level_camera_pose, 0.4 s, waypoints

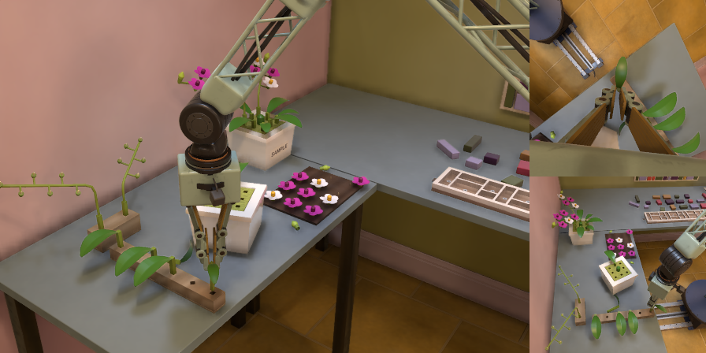R -109 808 1091, -1 100 4, -99 -1 -16, 8. Camera 921, 0 49 87, 100 -1 0
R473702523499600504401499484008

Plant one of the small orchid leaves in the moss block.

R479680557499600502405500468000
